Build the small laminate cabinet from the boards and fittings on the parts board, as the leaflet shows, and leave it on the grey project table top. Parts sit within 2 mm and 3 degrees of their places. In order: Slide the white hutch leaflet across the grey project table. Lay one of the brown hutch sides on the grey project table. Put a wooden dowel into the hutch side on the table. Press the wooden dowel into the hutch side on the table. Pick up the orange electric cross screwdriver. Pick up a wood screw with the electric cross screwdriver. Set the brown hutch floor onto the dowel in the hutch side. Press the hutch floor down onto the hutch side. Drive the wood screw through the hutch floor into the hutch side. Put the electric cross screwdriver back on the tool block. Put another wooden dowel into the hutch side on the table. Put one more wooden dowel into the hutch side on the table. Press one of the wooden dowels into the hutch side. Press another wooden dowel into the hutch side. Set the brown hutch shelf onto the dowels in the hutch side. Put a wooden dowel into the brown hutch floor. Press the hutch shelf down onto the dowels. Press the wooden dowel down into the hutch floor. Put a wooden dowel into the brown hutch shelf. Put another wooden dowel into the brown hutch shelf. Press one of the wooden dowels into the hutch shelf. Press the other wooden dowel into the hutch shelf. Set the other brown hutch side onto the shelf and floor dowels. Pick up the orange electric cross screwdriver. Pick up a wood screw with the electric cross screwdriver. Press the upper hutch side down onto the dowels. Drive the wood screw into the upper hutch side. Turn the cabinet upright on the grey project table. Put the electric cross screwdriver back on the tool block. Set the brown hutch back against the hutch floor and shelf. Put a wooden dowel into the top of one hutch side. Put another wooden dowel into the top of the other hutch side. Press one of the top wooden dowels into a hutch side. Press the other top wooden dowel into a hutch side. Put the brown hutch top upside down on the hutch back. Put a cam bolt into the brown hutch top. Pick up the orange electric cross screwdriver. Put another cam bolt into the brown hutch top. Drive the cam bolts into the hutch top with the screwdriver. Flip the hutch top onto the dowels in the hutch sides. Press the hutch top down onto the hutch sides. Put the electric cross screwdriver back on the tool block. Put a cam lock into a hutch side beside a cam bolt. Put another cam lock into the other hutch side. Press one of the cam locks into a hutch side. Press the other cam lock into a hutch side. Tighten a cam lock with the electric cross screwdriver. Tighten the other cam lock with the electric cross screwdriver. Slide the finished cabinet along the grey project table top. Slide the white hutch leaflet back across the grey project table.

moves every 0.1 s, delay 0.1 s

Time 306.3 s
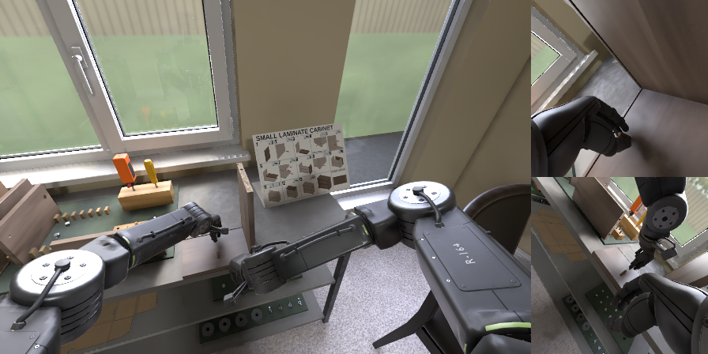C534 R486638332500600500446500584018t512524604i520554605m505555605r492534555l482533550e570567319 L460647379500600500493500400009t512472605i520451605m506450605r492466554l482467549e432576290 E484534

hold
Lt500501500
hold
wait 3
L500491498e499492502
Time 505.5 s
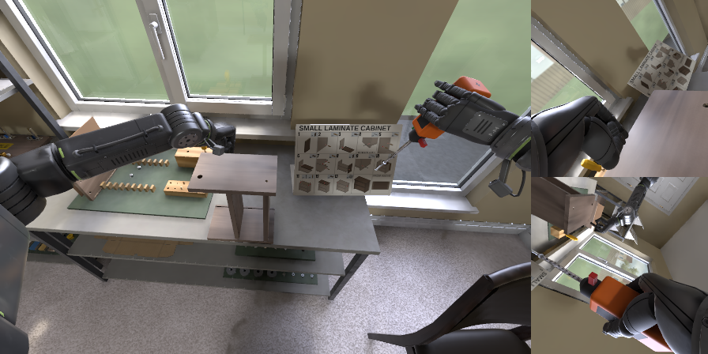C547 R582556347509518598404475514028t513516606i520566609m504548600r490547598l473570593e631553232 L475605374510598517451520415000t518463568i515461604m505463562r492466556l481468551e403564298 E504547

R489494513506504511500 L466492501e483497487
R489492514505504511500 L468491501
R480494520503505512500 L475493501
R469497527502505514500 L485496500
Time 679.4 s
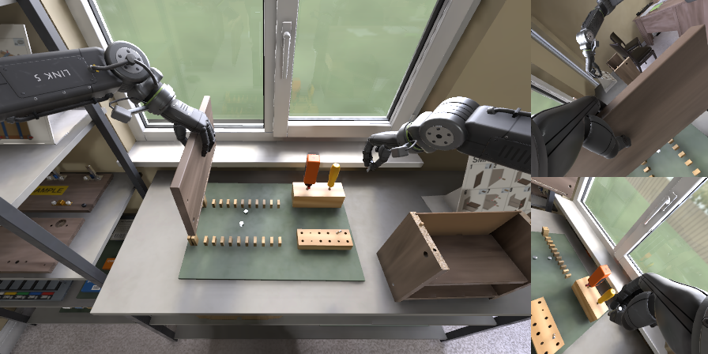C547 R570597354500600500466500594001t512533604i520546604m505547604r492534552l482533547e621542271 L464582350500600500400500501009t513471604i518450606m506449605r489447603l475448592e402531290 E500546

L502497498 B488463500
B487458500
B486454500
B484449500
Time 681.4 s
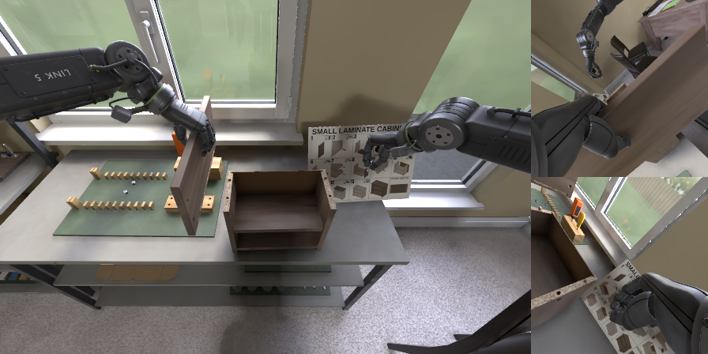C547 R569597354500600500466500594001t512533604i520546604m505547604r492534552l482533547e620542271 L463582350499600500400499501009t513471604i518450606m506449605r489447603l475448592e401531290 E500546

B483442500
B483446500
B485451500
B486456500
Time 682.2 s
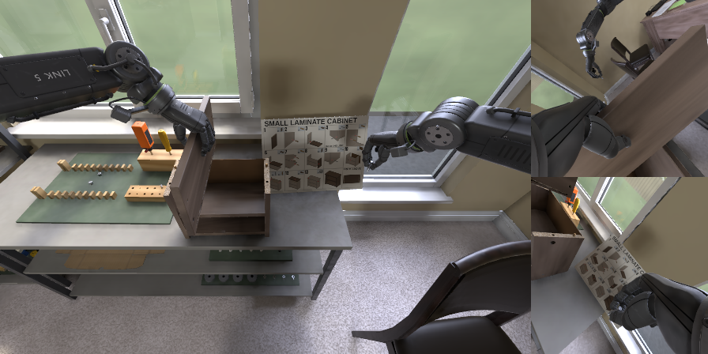C547 R569597355500600500466500594001t512533604i520546604m505547604r492534552l482533547e620542272 L463582350499600500400499501009t513471604i518450606m506449605r489447603l475448592e401531291 E500546

B495482500
B496488500
B498494501
hold
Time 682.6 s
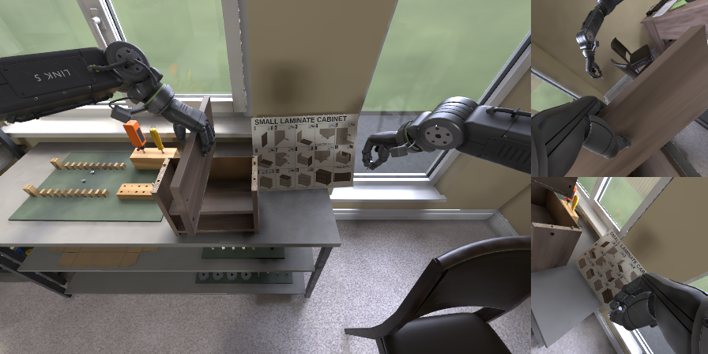C547 R569597355500600500466500594001t512533604i520546604m505547604r492534552l482533547e619542272 L463582350499600500400499501009t513471604i518450606m506449605r489447603l475448592e400531291 E500546

hold
hold
hold
hold
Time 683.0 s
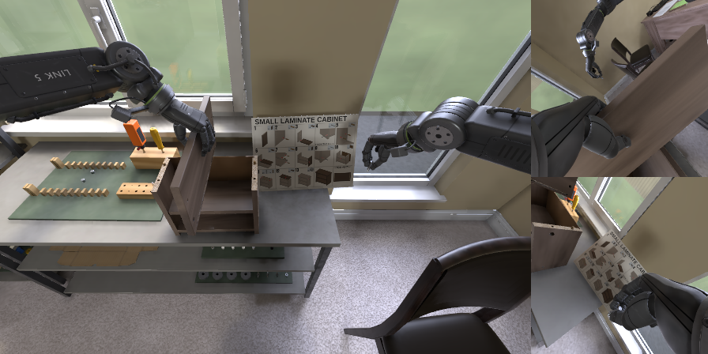C547 R569597355500600500466500594001t512533604i520546604m505547604r492534552l482533547e621542271 L463582350499600500400499501009t513471604i518450606m506449605r489447603l475448592e402531290 E500546

E504498
E518489
E535478
E543474
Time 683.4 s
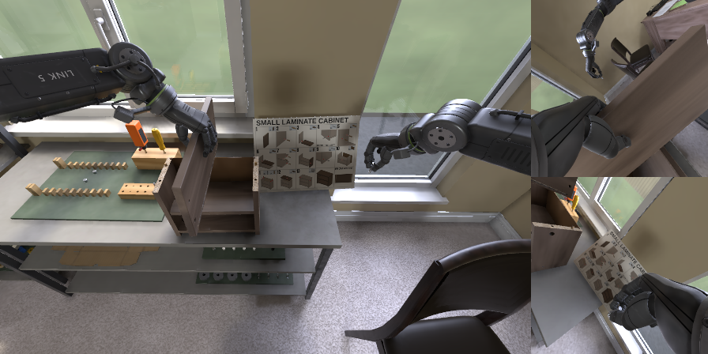C546 R572598353500600500468500595001t512533604i520546604m505547604r492534552l482533547e621542269 L465582351499600500400499503009t513471604i518450606m506449605r489447603l475448592e402531292 E501545

E534479
hold
hold
hold
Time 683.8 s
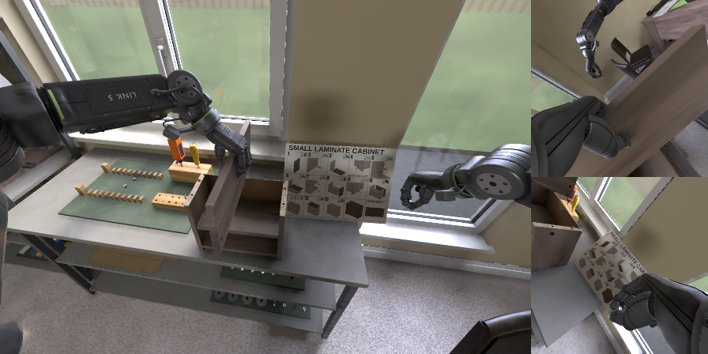C541 R589599340500600500482500598001t512533604i520546604m505547604r492534552l482533547e626544250 L484584354499600500402499518009t513471604i518450606m506449605r489447603l475448592e413533305 E509540

hold
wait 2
L498499499499499493500
L497500499498498485500
L495501499497497479500
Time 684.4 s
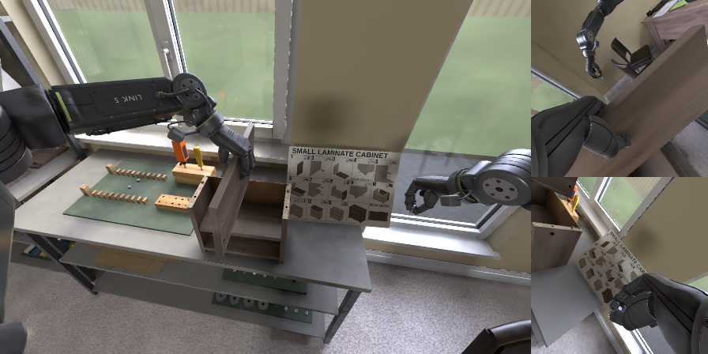C540 R590600339500600500483500599001t512533604i520546604m505547604r492534552l482533547e626544249 L485584354501600500402501518009t513471604i518450606m506449605r489447603l475448592e413534306 E510540

L494502500497496477500
L494503500497495477500
L495504500497494477500
L495504500498493477500
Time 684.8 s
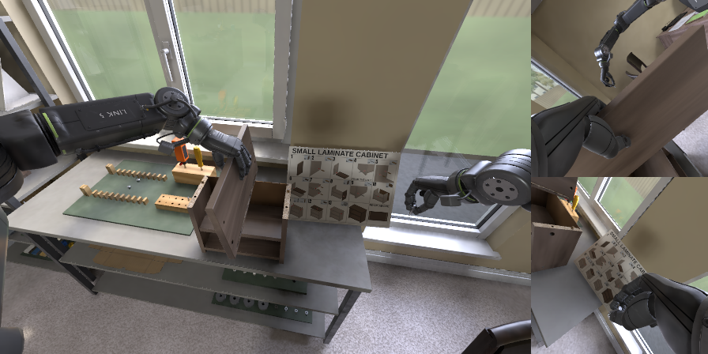C540 R590600339500600500483500599001t512533604i520546604m505547604r492534552l482533547e626544249 L485586354525597497404525514009t513471604i518450606m506449605r489447603l475448592e406542303 E510540

L495504500499492478500
L495505500499491478500
L495506499500490479500
L495507500500488479500
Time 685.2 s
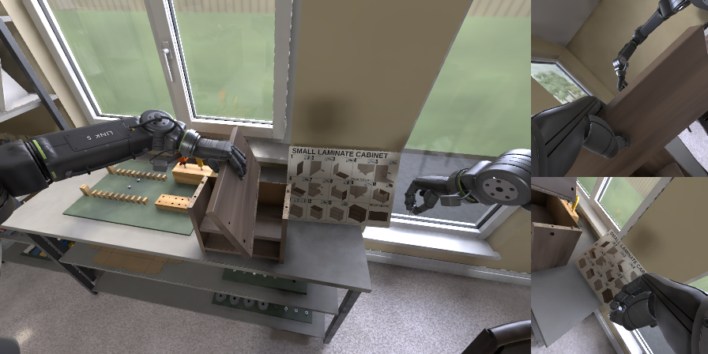C540 R590600339500600500483500599001t512533604i520546604m505547604r492534552l482533547e626544249 L484587355549587498413549506009t513471604i518450606m506449605r489447603l475448592e400551300 E510540

L496507500501487480500
L496507500501486481500
L496507500502486482500
L497508500503485482500
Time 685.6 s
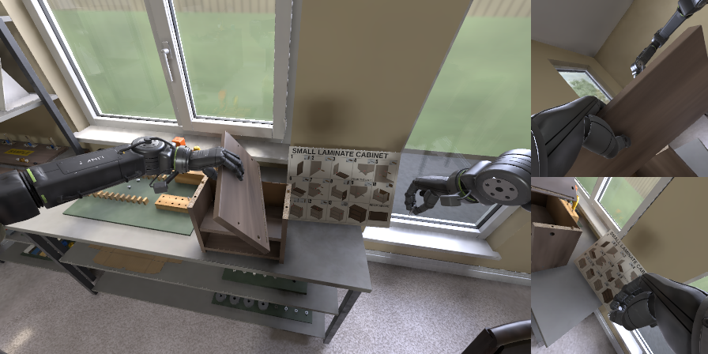C540 R590600339500600500483500599001t512533604i520546604m505547604r492534552l482533547e626544249 L484590355567574507427568494009t513471604i518450606m506449605r489447603l475448592e394560294 E510540

L497509500504484482500
L497509500505484483500
L498510501505483484500
L498510501506483485500
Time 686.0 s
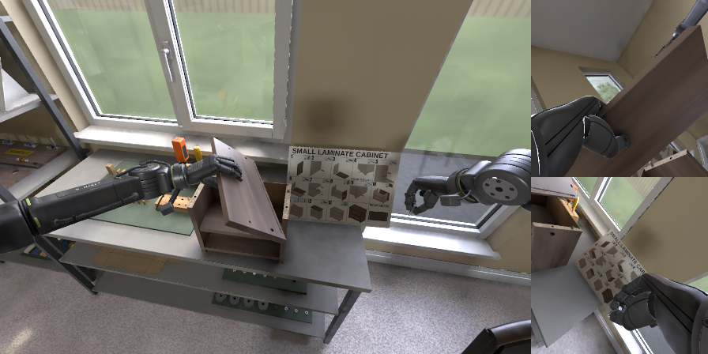C540 R590600340500600500483500599001t512533604i520546604m505547604r492534552l482533547e626544249 L483592357578558522444581486009t513471604i518450606m506450605r489447603l475448592e391569289 E510540

L499510502506482486500
L500510502507482486500
L500511502508482487500e509541485
L500511502508481487500e513543484
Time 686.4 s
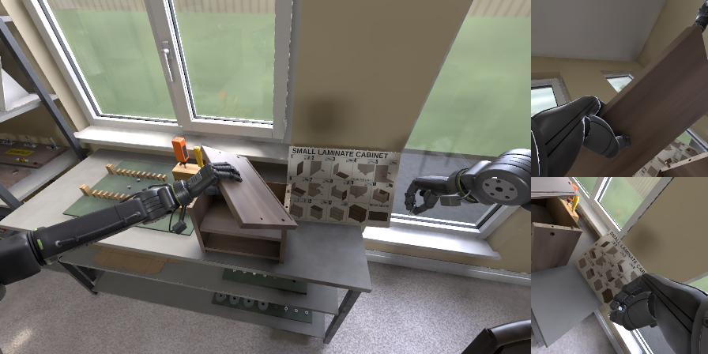C540 R590600340500600500483500599001t512533604i520546604m505547604r492534552l482533547e626544249 L483595359580543542461590482009t513471604i518450606m506450605r489447603l475448592e391581283 E510540

L500511502509481488500
L501511502509481489500r500501500
L501511503510480490500l500502500
L502511504510480490500
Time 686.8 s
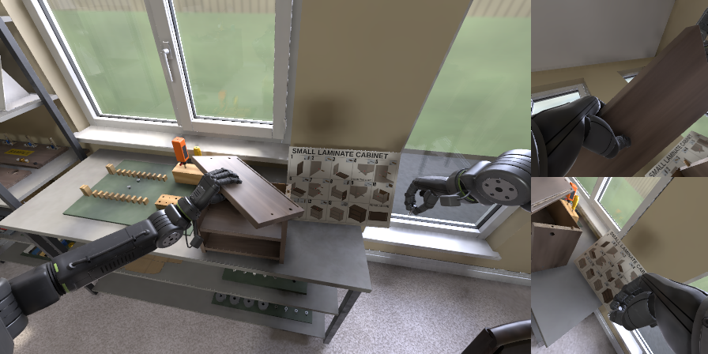C540 R590600340500600500483500599001t512533604i520546604m505547604r492534552l482533547e626544249 L482599360574528561477596484009t513471604i518450606m506450605r489447603l475448592e395595277 E510540

L502511504511480491500l501503500
L502511504511480492500
L502511504511479493500
L503510505511479493500
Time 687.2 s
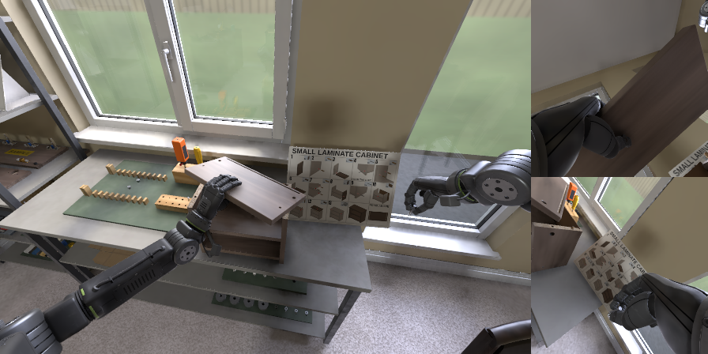C540 R590600340500600500483500599001t512533604i520546604m505547604r492534552l482533547e626544249 L482603363560513579490599491009t514471604i518450606m506450605r489448603l476449593e405609272 E510540

L504510505511479494500
L504510505512479495500
L504510505512480495500
L504509504511482496500
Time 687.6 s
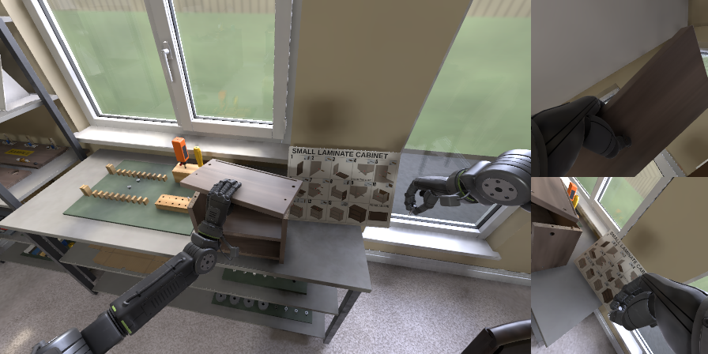C540 R590600340500600500483500599001t512533604i520546604m505547604r492534552l482533547e626544249 L482607366540500592498600501009t514471604i518450606m506450605r489448603l476450593e418619268 E510540

L504507503509484497500
L503505502507488498500
L502503501505491498500
L501501501
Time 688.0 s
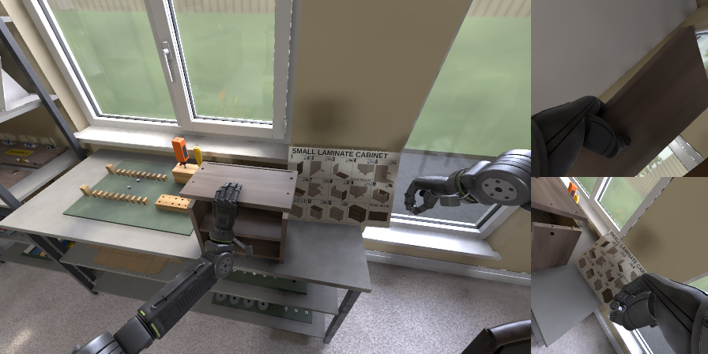C540 R590600340500600500483500599001t512533604i520546604m505547604r492534552l482533547e626544249 L482610367521488597500599512009t514471604i518450606m506450605r489448603l476450593e430624268 E510540

L500499500502497499500
hold
L499498499
hold
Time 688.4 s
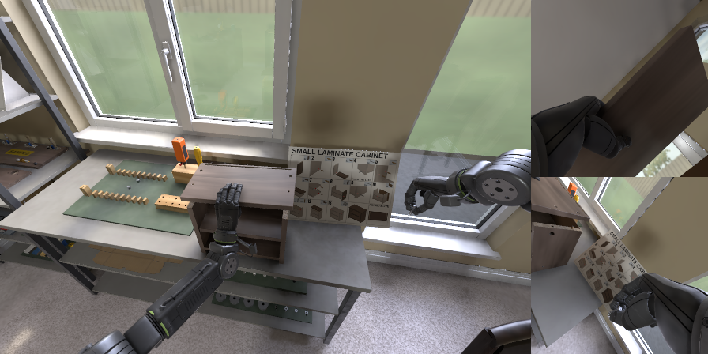C540 R590600340500600500483500599001t512533604i520546604m505547604r492534552l482533547e626544249 L483611368516486598501599514009t514471604i518450606m506450605r489448603l476450593e433625269 E510540

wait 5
L498498499
hold
hold
hold
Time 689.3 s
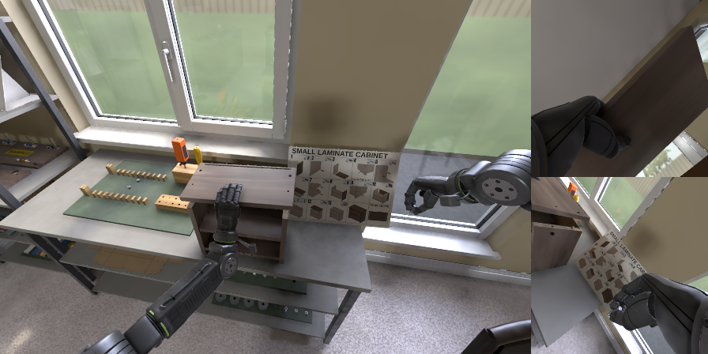C540 R590600340500600500483500599001t512533604i520546604m505547604r492534552l482533547e626544249 L482611368516486598501599514009t514471604i518450606m506450605r489448603l476450593e433624269 E510540

hold
L499505499502500501500
L499512499504499502500
L499519500506499503500
L499520500506499503500
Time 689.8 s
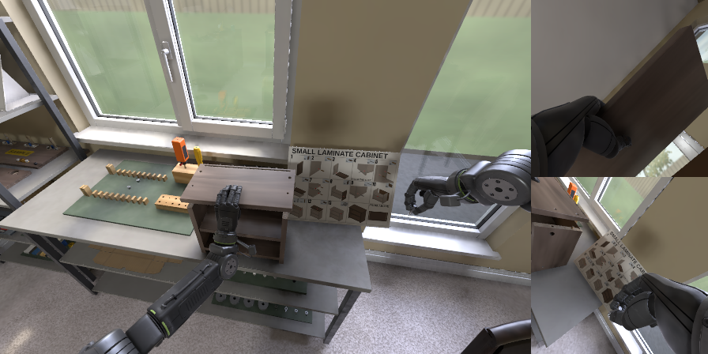C540 R590600340500600500483500599001t512533604i520546604m505547604r492534552l482533547e626545249 L482613368516483597499599517009t514471604i518450606m506450605r489448603l476450593e433624270 E510540

L499517500505500503500
L499512500
L499509499
L499506499
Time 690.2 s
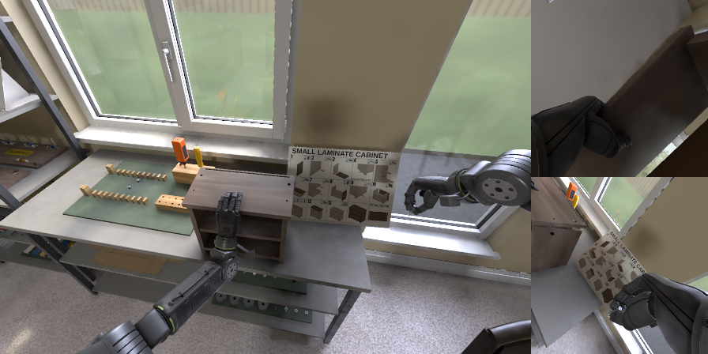C540 R590600340500600500483500599001t512533604i520546604m505547604r492534552l482533547e626544249 L482619368516479596496598522009t514471604i518450606m506450605r489448603l476450593e436624273 E510540

L499503499500499500500
hold
hold
hold
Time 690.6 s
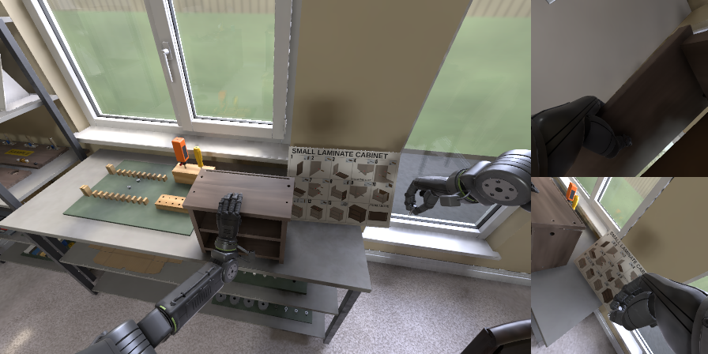C540 R590600340500600500483500599001t512533604i520546604m505547604r492534552l482533547e626545249 L482621369515479597496598522009t514471604i518449606m506449606r489448603l476450593e437624273 E510540

L499501499t503472486i499517493m499509496l500499500
Lt500501500i500501500m500501500l500501500
Li500499500m500499500r500499500l500499500
Lt500502500r500498500l500499500
Lt500501499i500499499m500499499r500497500l500498500
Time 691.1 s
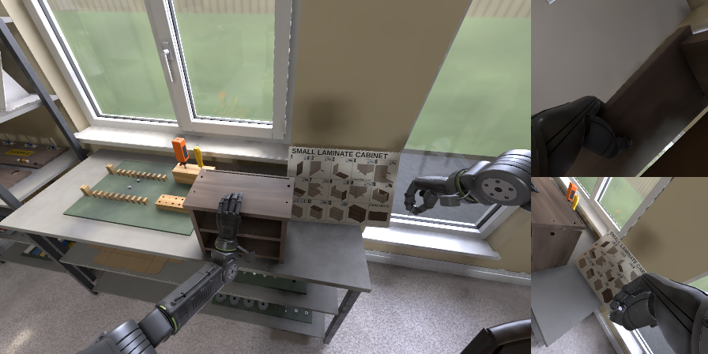C540 R590600340500600500483500599001t512533604i520546604m505547604r492534552l482533547e625545249 L482621369515479597496598522013t514473604i518447607m506448606r489448603l475449593e437624274 E510540

Lt500502499i500499499m500498499r500496500l500497500
Lt499508500i500493499m500492499r500492500l501490499
Lt499512501i500488499m499486499r500489500l502484498
Lt499511501i500488499m498489500r501491499l502486498
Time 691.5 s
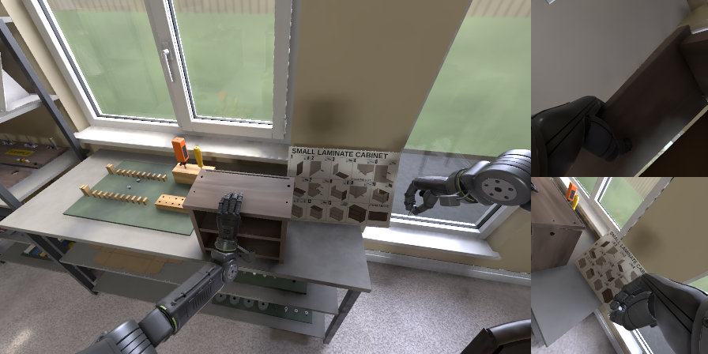C540 R590600340500600500483500599001t512533604i520546604m505547604r492534552l482533547e625545249 L482621369515479597496598522019t514476603i518444606m506444605r489442603l476444593e437624274 E510540

Lt499507501i500494500m498495500l501493499
Li500499500l500499500
Lm499501500
Li500501500
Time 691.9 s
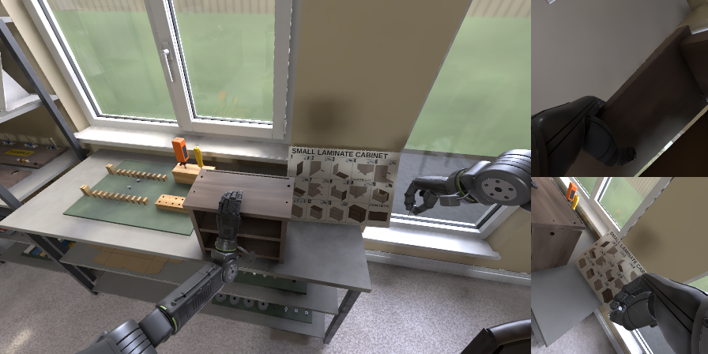C540 R590600340500600500483500599001t512533604i520546604m505547604r492534552l482533547e626545249 L482621369515479597496598522041t513487605i518433605m504433605r490434602l477431591e437624274 E510540

Ll500501500
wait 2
L496503481e488503488
L493507463
L491509452
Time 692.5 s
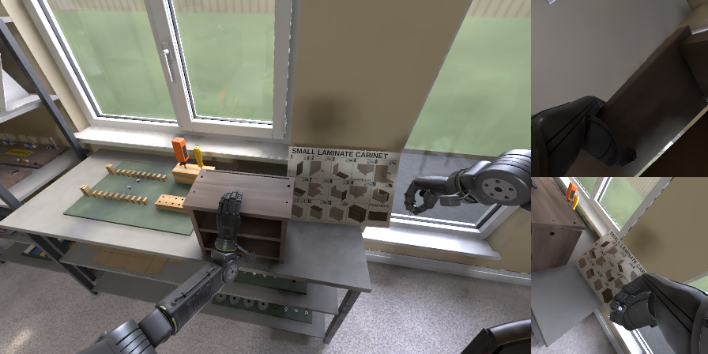C540 R590600340500600500483500599001t512533604i520546604m505547604r492534552l482533547e625544249 L482621368515479597496598522040t513487605i518434605m503434605r490433602l477432591e437624273 E510540

L492508454
L494507464
L496505475
L497503486
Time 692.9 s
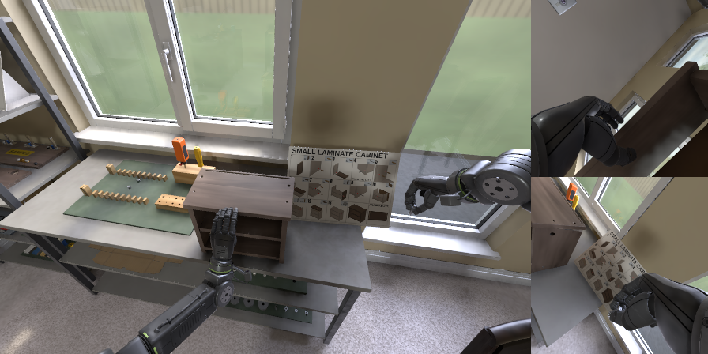C540 R590599340500600500483500599001t512533604i520546604m505547604r492534552l482533547e626544250 L479624353515480597496598521040t513487605i518434605m503434605r490433602l477432591e430626262 E510540

L498501492
hold
hold
hold
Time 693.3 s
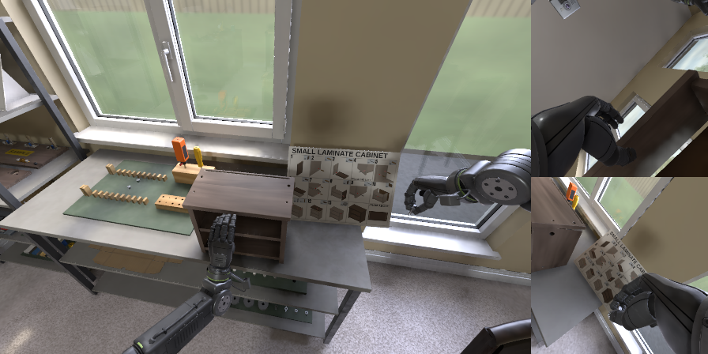C540 R590600340500600500483500599001t512533604i520546604m505547604r492534552l482533547e625544249 L479625350515479597496598521040t513487605i518434605m503434605r490433602l477432591e428627259 E510540

hold
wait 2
R479500505501499500500
R458502511501497500500
R441503516501496500500
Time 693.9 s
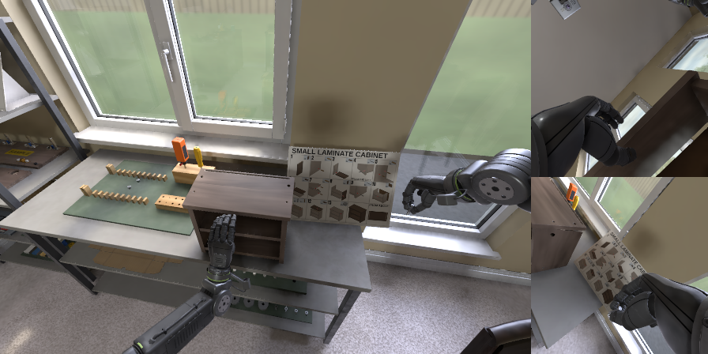C540 R587600341500600500482499598001t512533604i520546604m505547604r492534552l482533547e625544250 L479625350515479597496598522040t513487605i518434605m503434605r490433602l477432591e428627259 E510540

R435504517501496500500e477494543 L498500500
R434503517502496500500e474493543
R435503516502495501500e471493542
R436503516502495501500
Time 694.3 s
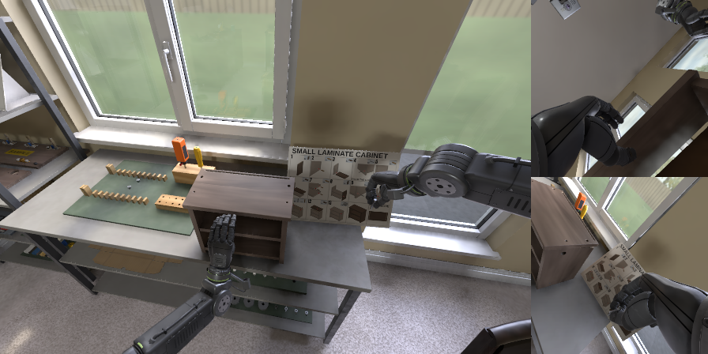C540 R567601347500600501478499598001t512533604i520546604m505547604r492534552l482533547e619543263 L479625350515479597496598522040t513487605i518434605m503434605r490433602l477432591e429627259 E510540

R436503516502495501500
R436503517502496501500
R435503517502496501500
R436504517502496500500e456502537
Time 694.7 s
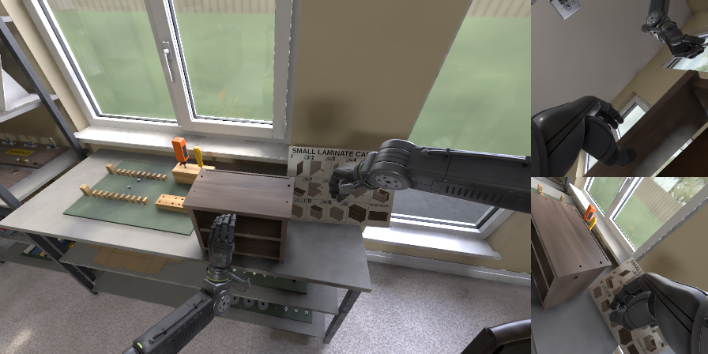C540 R546602353499600503473497596001t512533604i520546604m505547604r492534552l482533547e608541277 L479625350515479597496598522040t513487605i518434605m503434605r490433602l477432591e428627259 E510540

R437503516502496500500e454501534
R441503515502496500500
R448504513502496501500
R463505509
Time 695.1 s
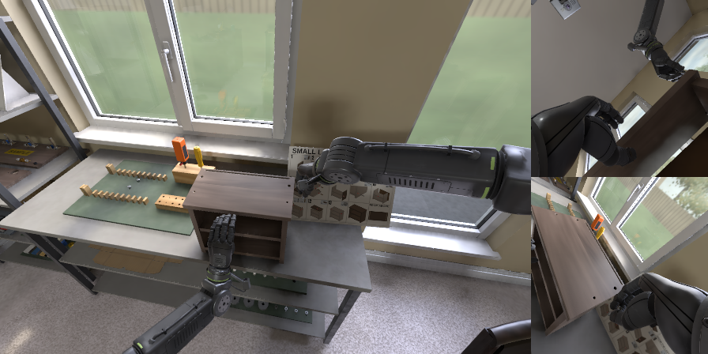C540 R525604359499600504468496595001t512533604i520546604m505547604r492534552l482533547e593542288 L479625349515479597496598522040t513487605i518434605m503434605r490433602l477432591e429627259 E510540

R478506505
R491506502
R498506501
hold
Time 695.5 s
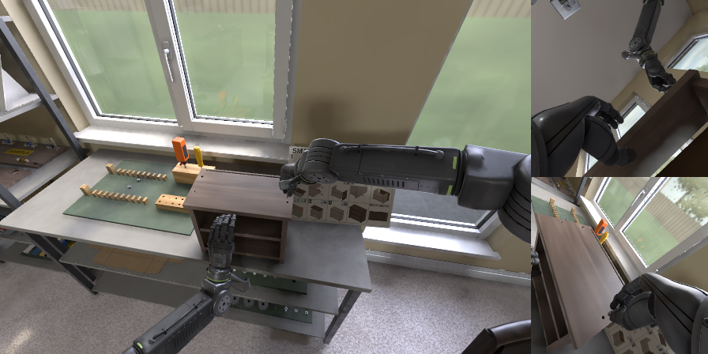C540 R518606361498600505467495594001t512533604i520546604m505547604r492534552l482533547e586545293 L479625349515479597496598522040t513487605i518434605m503434605r490433602l477432591e429626259 E510540

R501503499
hold
hold
hold
